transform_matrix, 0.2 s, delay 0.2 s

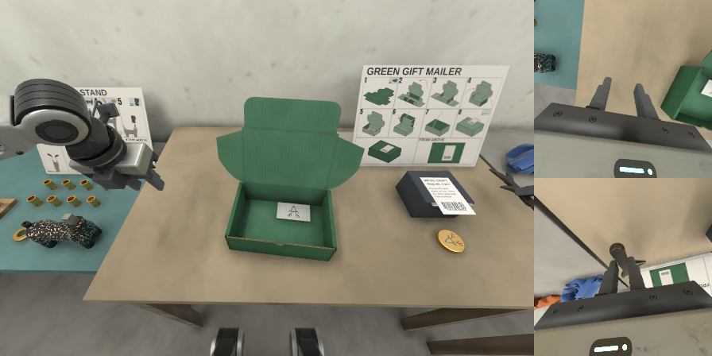R 438 -683 66, 51 -7 -86, 12 99 0, 18. L 392 258 152, 26 0 -97, -1 -100 0, 40. Base. Head 0 49. Camera 118 0 485, 66 0 -75, 0 -100 0
right matrix: -0.853 0.122 0.508 0.438 0.102 0.993 -0.066 -0.683 -0.512 -0.005 -0.859 0.066; gripper: 0.018
left matrix: 0.966 -0.007 0.260 0.392 -0.006 -1.000 -0.003 0.258 0.260 0.001 -0.966 0.152; gripper: 0.040
base: 0.000 0.000 0.000
head: 0.000 0.851

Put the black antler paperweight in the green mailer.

right matrix: -0.787 -0.491 0.374 0.400 -0.434 0.871 0.231 -0.612 -0.439 0.020 -0.898 0.123; gripper: 0.000
